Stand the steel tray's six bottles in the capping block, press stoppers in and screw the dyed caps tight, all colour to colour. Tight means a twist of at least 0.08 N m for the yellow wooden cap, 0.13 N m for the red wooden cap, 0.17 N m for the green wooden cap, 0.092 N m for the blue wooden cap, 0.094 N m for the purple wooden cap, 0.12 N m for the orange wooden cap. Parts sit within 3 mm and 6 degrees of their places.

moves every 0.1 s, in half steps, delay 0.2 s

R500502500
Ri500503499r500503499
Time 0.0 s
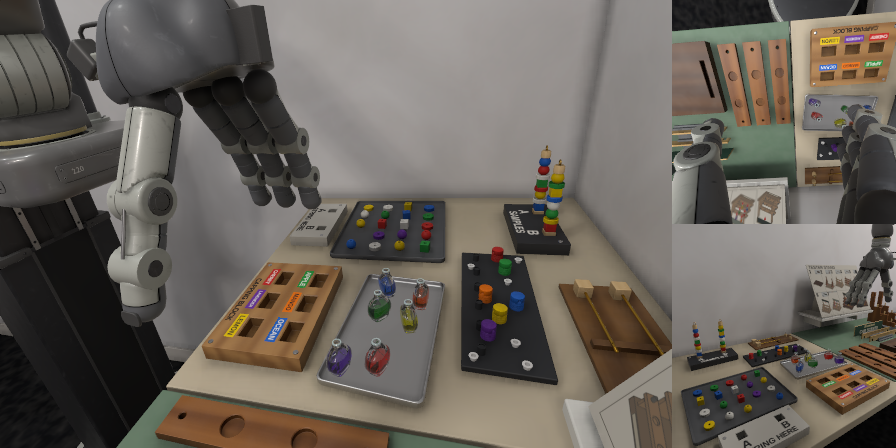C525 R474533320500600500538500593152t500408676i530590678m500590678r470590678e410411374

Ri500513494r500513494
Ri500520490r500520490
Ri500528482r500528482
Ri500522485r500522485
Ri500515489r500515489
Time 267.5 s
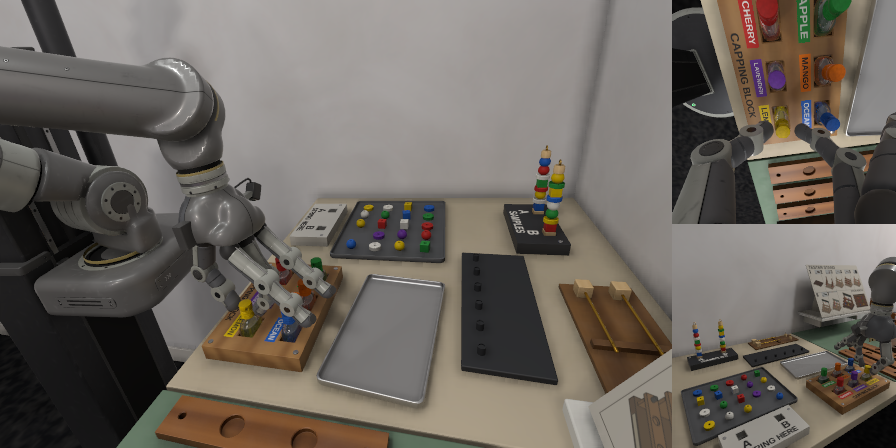C525 R457581360507600498597493476027t500474676i530625657m500524678r470625656e360494330

R500502500500410500500e505570454
R500504500500410500500
R500502500498412501500e507510492
R500502500498412501500
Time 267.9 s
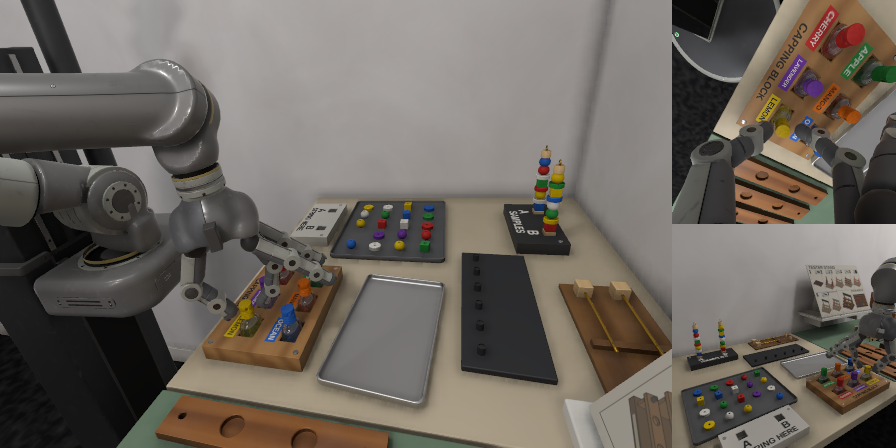C525 R457581360507600504590492544027t500474676i530625657m500524678r470625656e360506322

R502504499500410500500
R501502502500408500500e512500496
R501502502500408500500
R502502499500408500500
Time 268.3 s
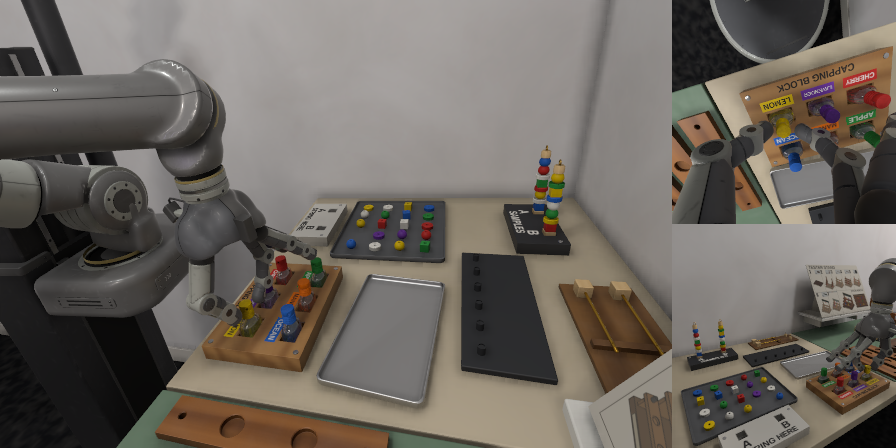C525 R457581360503600507541493591027t500474676i530625657m500524678r470625656e363507320

R500502500499408498500e516496498
R500502500499408498500
R500504500500422500500
R501502502500448500500
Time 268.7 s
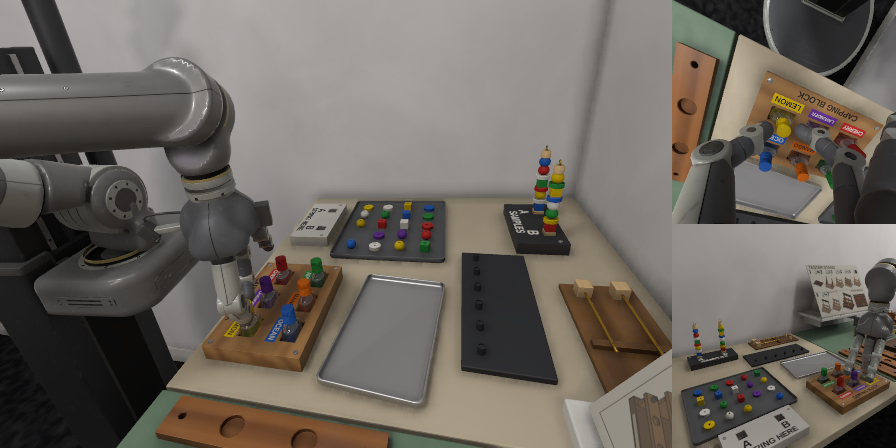C525 R457581360499600507472493596027t500474676i530625657m500524678r470625656e366507320

R500502500500472500500e506498501
R500502500
R500502500500498500500
hold
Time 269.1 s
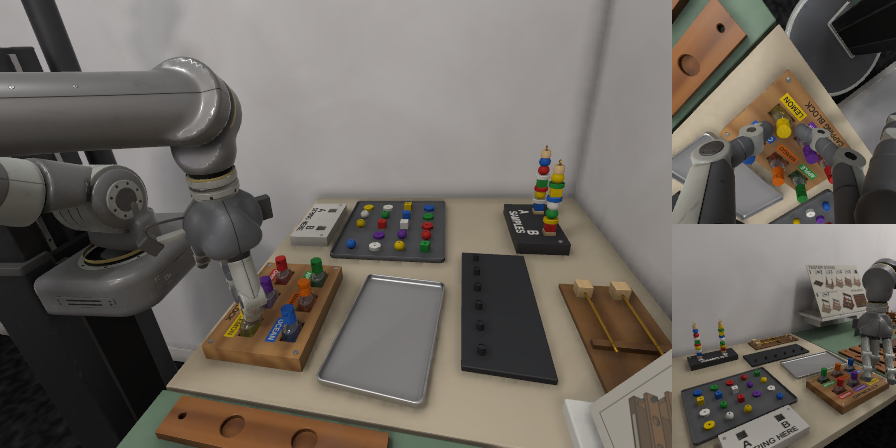C525 R457581360497600507448493585027t500474676i530625657m500524678r470625656e367506320

hold
Rt500505500m500494500
hold
Rt500505500m500494500
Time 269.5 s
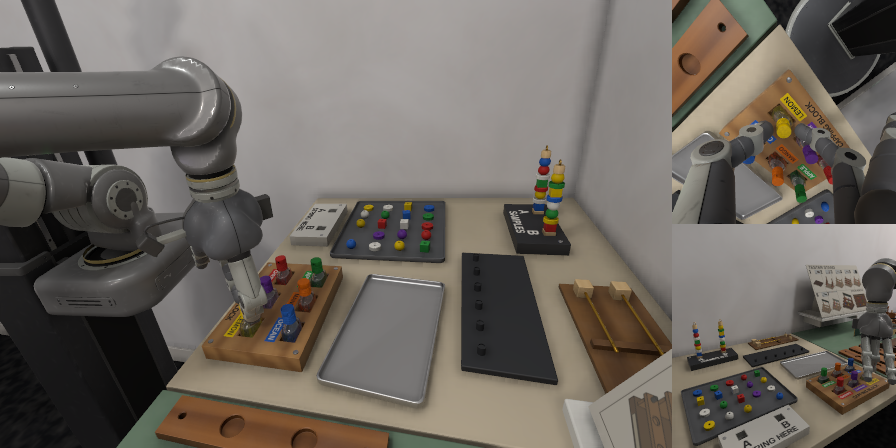C525 R457581360497600506448493585026t500474676i530625657m500524679r470625656e367506320

Rt500505500m500494499
Rt500505500m500497499
Rt500508497i500498502m500486494r500497503
Rt500517493i500495505m500472487r500493506
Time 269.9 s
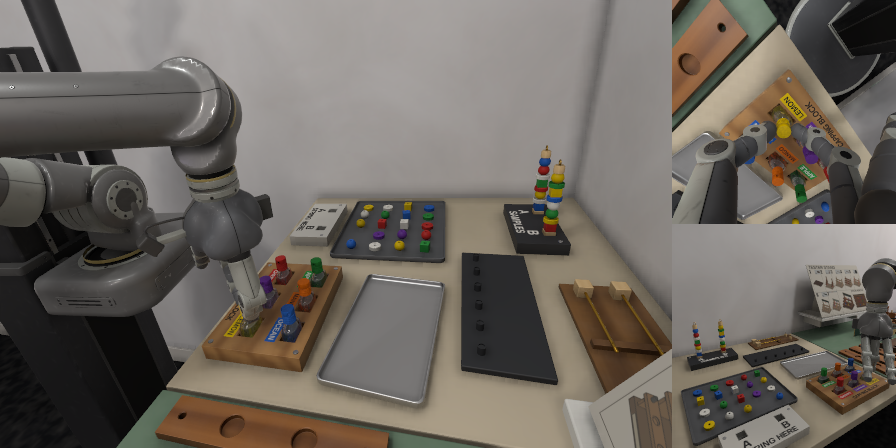C525 R457581360497600506448493585016t500479676i530625657m500519679r470625656e367506320

Rt500524488i500491507m500462479r500493506
Ri500491507r500493506
Rt500524488i500492506m500463480r500492506
Rt500523489i500492506r500492506
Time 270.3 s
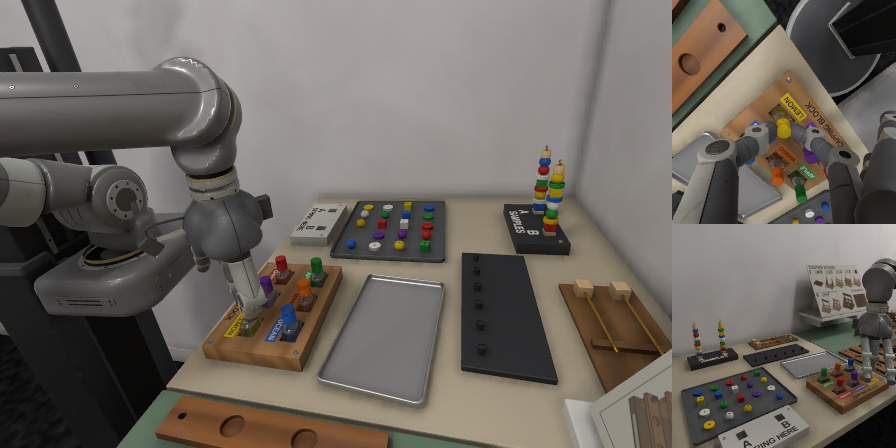C525 R457581360497600506448493585012t500481675i530617663m500517678r470619662e367506320

Ri500492505r500492506
Ri500492505r500492505
Ri500513490r500510492
Ri500514490r500508494
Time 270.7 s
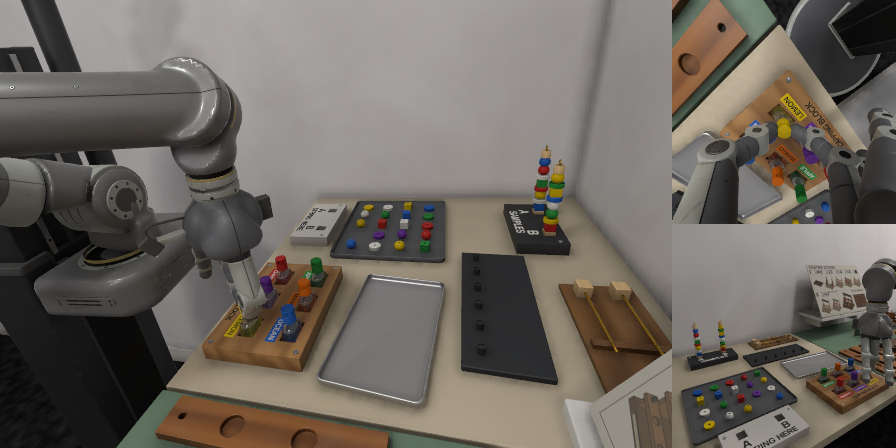C525 R457581360497600506448493585012t500481675i530607670m500517678r470610669e367506320

Ri500514490r500512491
Ri500509492r500510491
hold
Ri500504496
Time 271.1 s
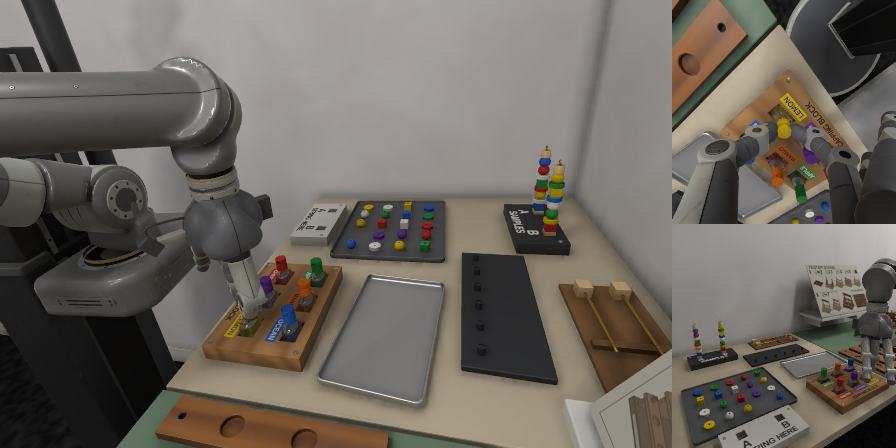C525 R457581360497600506448493585012t500481675i530623658m500517678r470620661e367506320

Ri500505495
hold
hold
hold
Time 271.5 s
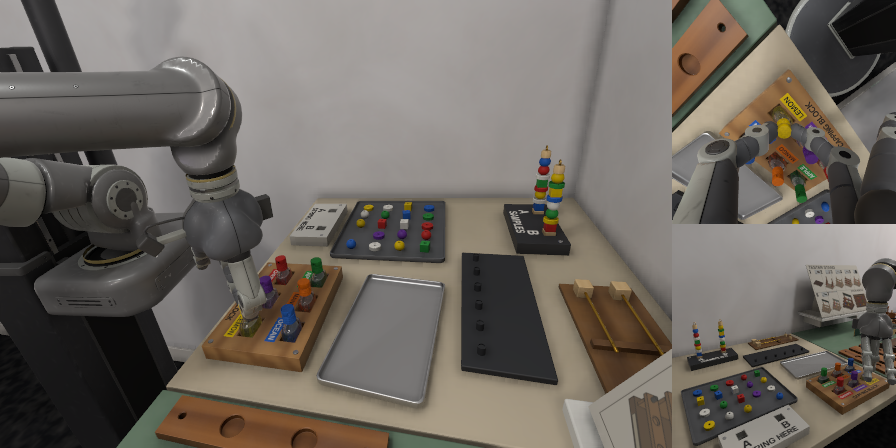C525 R457581360497600506448493585012t500481675i530625657m500517678r470626656e367506320

R500502500500516500500
R500502500500534500500
R500502500500558500500e491504502
R500502500500580500500
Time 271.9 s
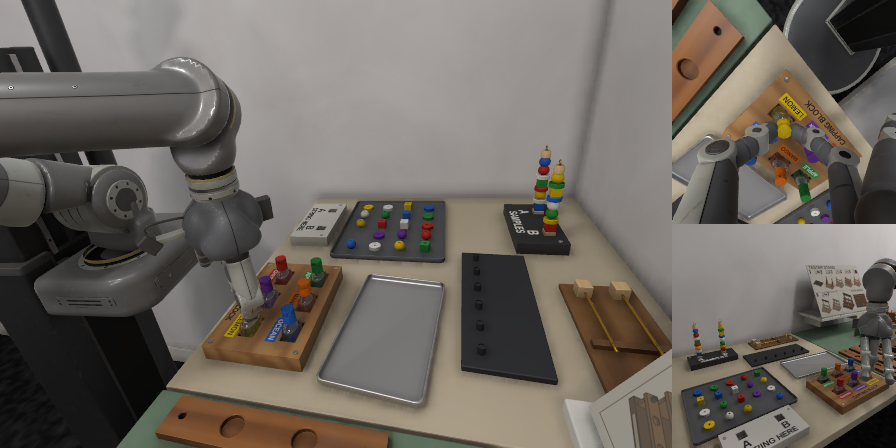C525 R457581360497600507459493591012t500481675i530625657m500517678r470626656e367506320

R499504498500590500500e482504503
R497504500500592500500
R497504500500592500500e484502505
R498502501500590500500
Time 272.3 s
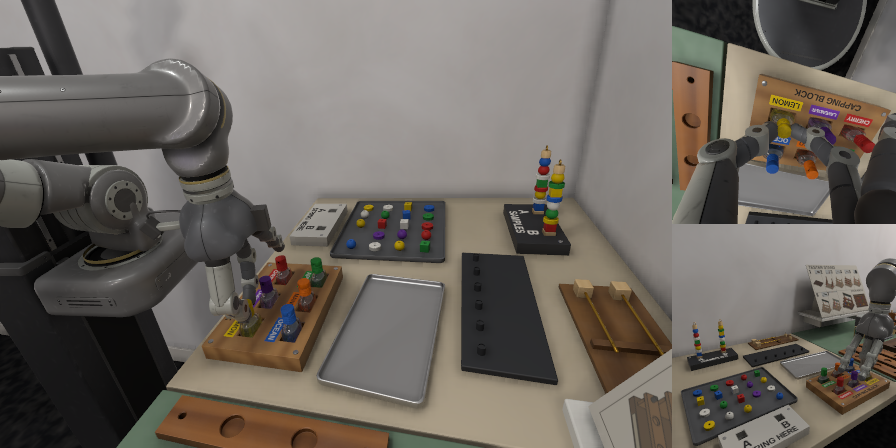C525 R457581360502600507523493597012t500481675i530625657m500517678r470626656e363507320

R500504500500590500500e488498504
R500504500500588500500
R498504501500588500500
R498504501500590500500e496492505
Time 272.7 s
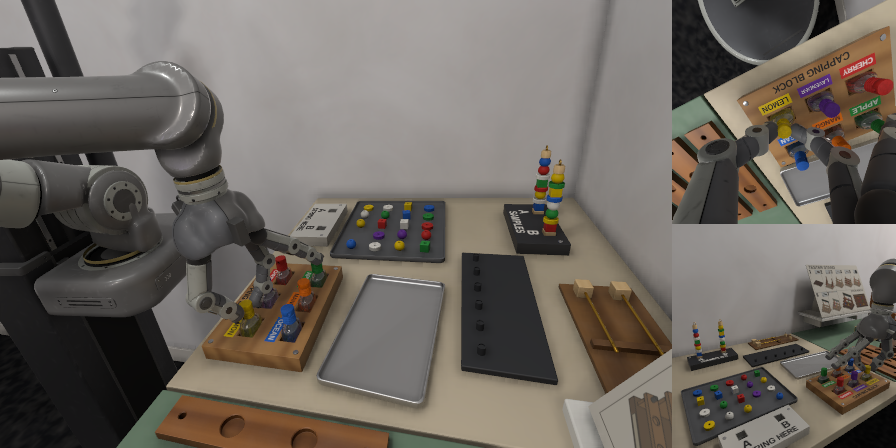C525 R457581360506600504579493561012t500481675i530625657m500517678r470626656e361507321

R498504501500588500500
R500504503502588499500
R500504503500590500500e506488505
R501506502500590500500
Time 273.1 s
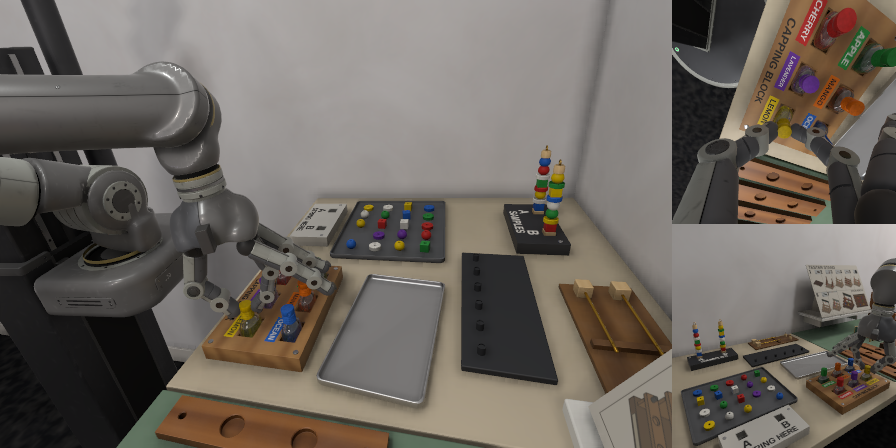C525 R456582360507600499600493497012t500481675i530625656m500517678r470626656e361504323

R501506502500590500500
R501506502500592500500e514484505
R501506502500594500500
R501506502500592500500
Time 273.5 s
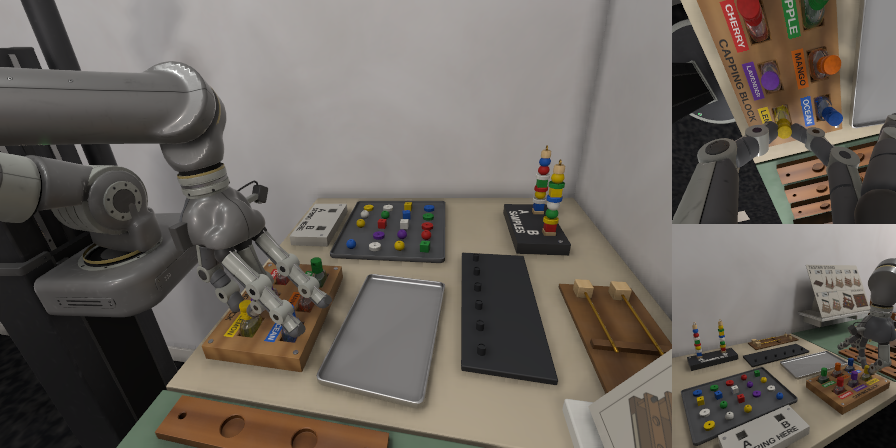C525 R456582360505600495574493433012t500481675i530625656m500517678r470626656e364501324

R501506502500588500500e517486502
R503506500500582500500
R503508500500574500500
R503508500500566500500
